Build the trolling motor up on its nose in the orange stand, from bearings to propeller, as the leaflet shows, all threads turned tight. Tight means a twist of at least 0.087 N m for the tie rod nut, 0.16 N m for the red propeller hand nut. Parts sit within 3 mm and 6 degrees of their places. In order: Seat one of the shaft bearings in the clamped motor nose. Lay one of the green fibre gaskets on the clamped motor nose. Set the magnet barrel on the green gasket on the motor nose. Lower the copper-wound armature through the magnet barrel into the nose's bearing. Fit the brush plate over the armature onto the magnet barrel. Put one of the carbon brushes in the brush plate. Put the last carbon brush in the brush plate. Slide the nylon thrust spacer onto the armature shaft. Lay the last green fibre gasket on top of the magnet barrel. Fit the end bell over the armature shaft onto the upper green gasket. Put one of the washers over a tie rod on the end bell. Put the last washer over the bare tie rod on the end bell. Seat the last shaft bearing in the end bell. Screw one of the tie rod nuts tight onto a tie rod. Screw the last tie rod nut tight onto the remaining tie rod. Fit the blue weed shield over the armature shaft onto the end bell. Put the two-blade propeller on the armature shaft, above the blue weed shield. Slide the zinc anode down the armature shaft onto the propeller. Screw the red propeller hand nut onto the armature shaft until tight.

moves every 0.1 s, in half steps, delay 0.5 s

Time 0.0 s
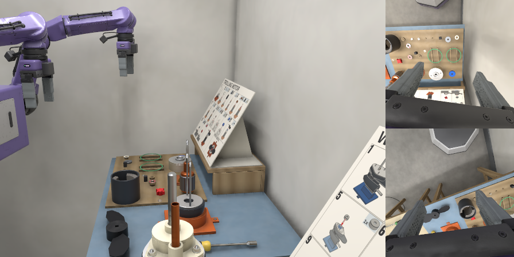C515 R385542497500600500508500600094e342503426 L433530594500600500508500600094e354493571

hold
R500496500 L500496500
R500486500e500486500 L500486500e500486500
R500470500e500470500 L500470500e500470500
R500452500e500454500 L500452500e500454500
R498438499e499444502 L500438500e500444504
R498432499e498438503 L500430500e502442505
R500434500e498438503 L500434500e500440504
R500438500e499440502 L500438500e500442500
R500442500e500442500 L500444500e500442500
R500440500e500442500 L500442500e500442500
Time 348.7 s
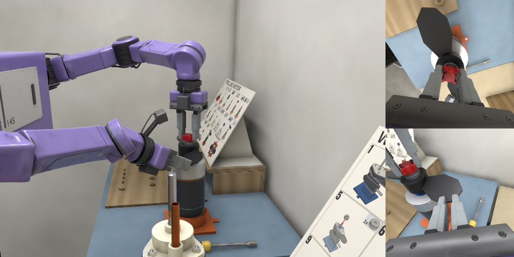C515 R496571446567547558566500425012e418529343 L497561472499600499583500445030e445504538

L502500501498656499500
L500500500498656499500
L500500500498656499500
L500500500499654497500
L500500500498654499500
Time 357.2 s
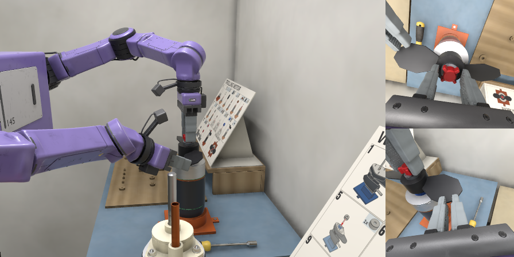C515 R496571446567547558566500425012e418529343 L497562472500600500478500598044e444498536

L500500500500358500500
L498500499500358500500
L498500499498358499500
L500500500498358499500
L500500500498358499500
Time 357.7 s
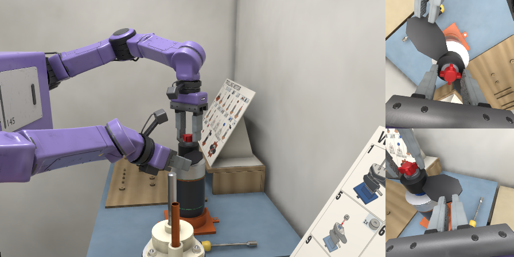C515 R496571446567547558566500425012e418529343 L497562472500600500415500553044e444499536

L499500502499358502500
L500500500499358502500
L500500500500358500500
L500500500500358500500e504516505
L499500502500366500500
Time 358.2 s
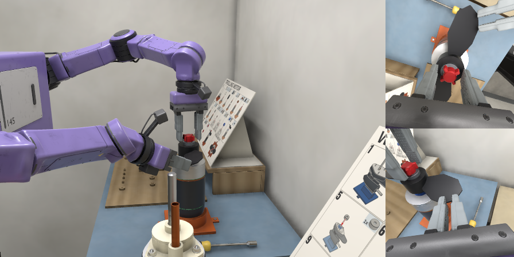C515 R496571446567547558566500425012e418529343 L497562472500600500412500452044e444500537

L499500502500400500500
hold
L500500500500476500500
hold
hold
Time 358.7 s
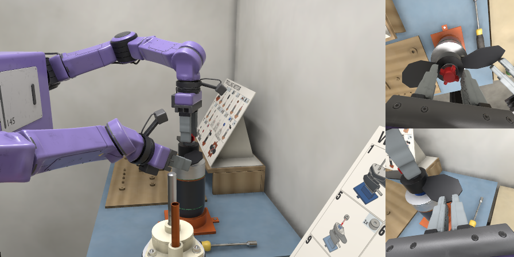C515 R496571446567547558566500425012e418529343 L497562472500600500488500401044e445502538

L500500500500500500460
L500500500500500500460
L498500499500500500470
hold
L500500500500508500500
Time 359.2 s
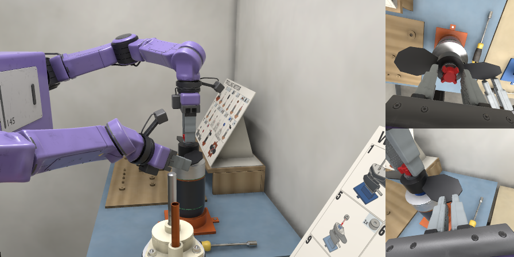C515 R496571446567547558566500425012e418529343 L497562472500600500514500401044e445503538

L500500500500542500500
L500500500500582500500
L500500500500616500500
L500500500500630500500
L500500500500636500500
L500500500500638500500
L500500500500638500500
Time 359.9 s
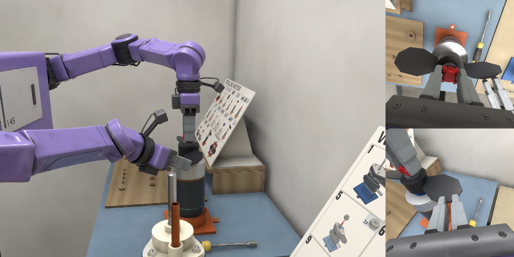C515 R496571446567547558566500425012e418529343 L497562472500600500509500400030e445503538

L500500500501638498500
L500500500501638498500
L500500500501638498500
L502500501501638498500
L502500501501640498500
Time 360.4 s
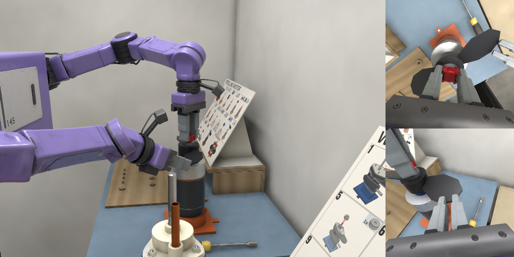C515 R496571446567547558566500425012e418529343 L497562472500600500425500433030e445501537

L502500501501640498500
L502500501501632498500
L502500501501596498500
L502500501499556497500
hold
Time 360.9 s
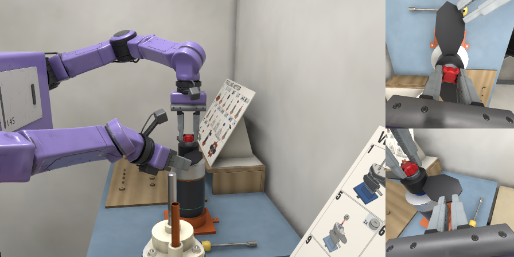C515 R496571446567547558566500425012e418529343 L497562472500600500401500511030e444500537

hold
hold
hold
hold
hold
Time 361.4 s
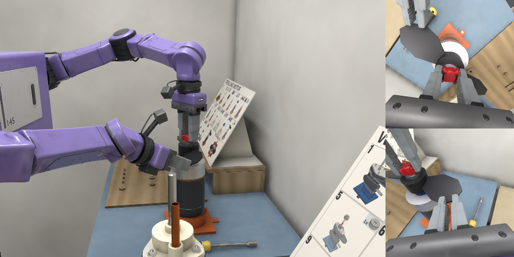C515 R496571446567547558566500425012e418529343 L497562472499600500437500578030e444499536

hold
L503500499
hold
hold
hold
L503500499501528498500
L503500499501550498500
L503500499501552498500
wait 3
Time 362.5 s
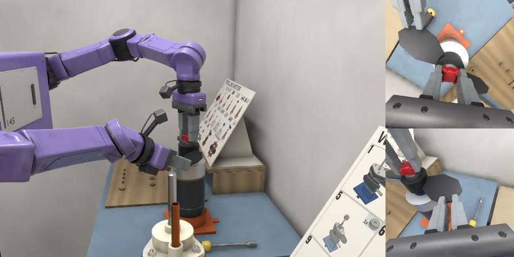C515 R496571446567547558566500425012e418529343 L497562472500600500440500580030e444499536

hold
hold
L503500499499514497500
L503500499499522497500
hold
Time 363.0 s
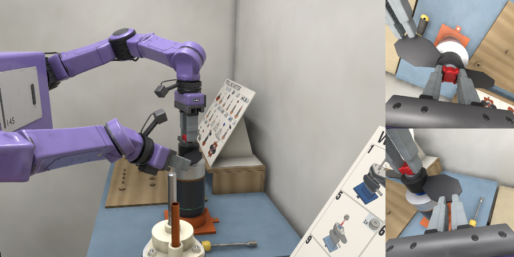C515 R496571446567547558566500425012e418529343 L497562472500600500458500591030e444499536

hold
hold
hold
hold
L503500499500496500500
L503500499500490500500
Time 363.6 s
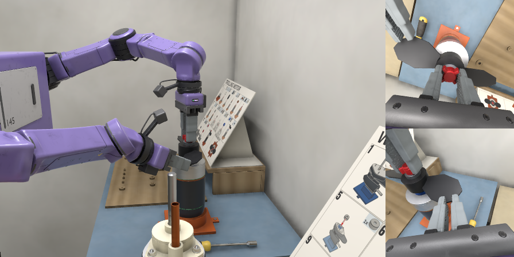C515 R496571446567547558566500425012e418529343 L497562472500600500465500594030e444499536

L503500499500488500500
hold
hold
R500500500 L503500499499498497516
R494496494
R489488487499500502500 L500498500
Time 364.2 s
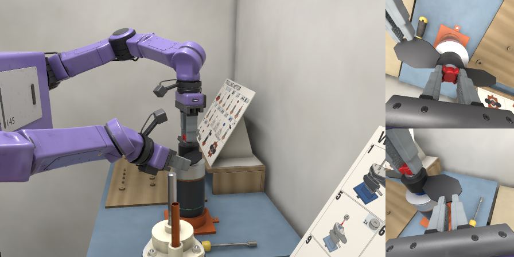C515 R496571446567547558566500425012e418529343 L497562472500600500463500593030e444499536

R489474475494500506500 L500486500500500500500
R490458465489500512500 L497472501
R496442454483500518500 L493452505
R499434449480500523538 L487436511
R499438456483500522500e486432497 L473424524
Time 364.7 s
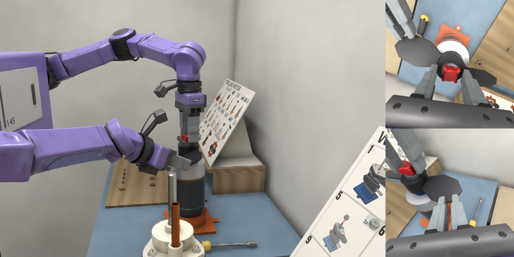C515 R495571446567547558566500425012e417529343 L498562472501600500461500592046e444499536

R500452468485500519500e489456496 L462420536
R499470481e496478500 L462432536
L467448530
L481470517
L491486508
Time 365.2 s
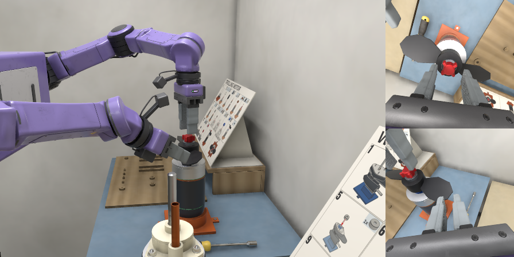C515 R495561437561559553565500424048e414516340 L496553473501600500461500592046e442494538

R500500500 L496496503
hold
hold
hold
hold
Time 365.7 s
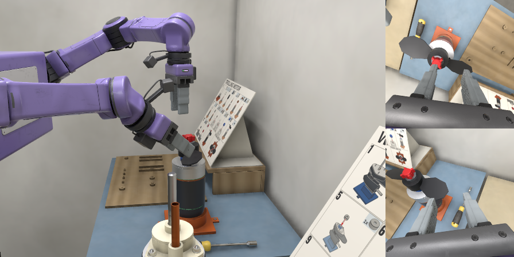C515 R494557435558564550565500424050e413513340 L490544478501600500461501592046e438489544

hold
hold
hold
hold
hold
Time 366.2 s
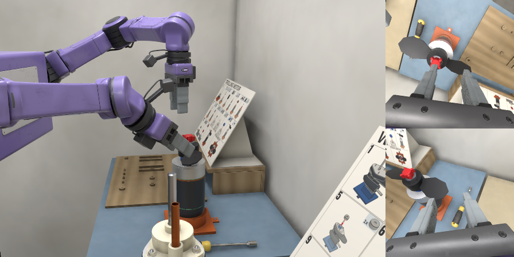C515 R494557435558564550565500424050e413513340 L490543479500600500461500592046e437489544

hold
hold
hold
hold
hold
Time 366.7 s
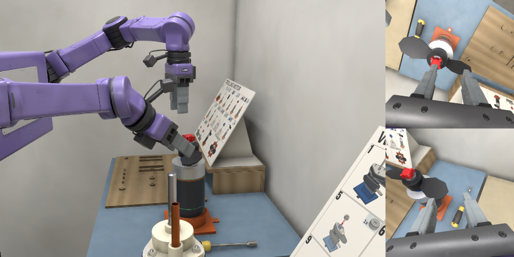C515 R494557435558564550565500424050e413513340 L490543479500600500461500592046e437489544

done
